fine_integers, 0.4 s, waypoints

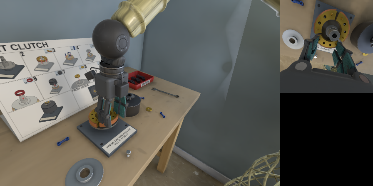R 805 -260 92, 0 0 -100, -74 -68 0, 53. Camera 804 76 375, -20 -84 -50, -98 18 10
80492,-26033,9186,28754,-12609,5,5321

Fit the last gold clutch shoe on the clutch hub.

80503,-26036,8283,28755,-12609,16,4439
